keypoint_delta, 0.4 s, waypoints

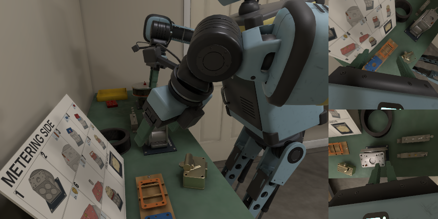R -52 199 824, -18 98 -12, -35 5 94, 17. L -17 189 383, -41 80 43, 73 1 68, 79. Base. Camera 1276, -1 35 94, 100 3 0

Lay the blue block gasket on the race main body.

R480456590474486475463486470 L496575435541498504512498544 B500500500
